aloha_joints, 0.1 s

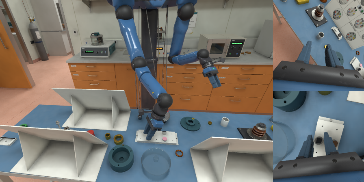R joints -14 36 47 -22 -86 -82, 626 -170 49, 4 -38 -93, -99 -13 1, 31. L joints 15 -18 135 0 -72 -160, 448 314 204, 68 19 -70, 48 -84 24, 40. Torso joints 793. Base. Camera 1147 -290 647, -85 11 -51, 15 99 -3
[0.257, -0.316, 2.357, -0.008, -1.251, -2.787, 0.43, -0.237, 0.622, 0.817, -0.386, -1.495, -1.424, 0.33, 0.793, 0.000, 0.000, 0.000]

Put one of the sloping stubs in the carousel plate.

[0.257, -0.317, 2.358, -0.008, -1.251, -2.787, 0.43, -0.237, 0.643, 0.735, -0.389, -1.435, -1.399, 0.33, 0.793, 0.000, 0.000, 0.000]
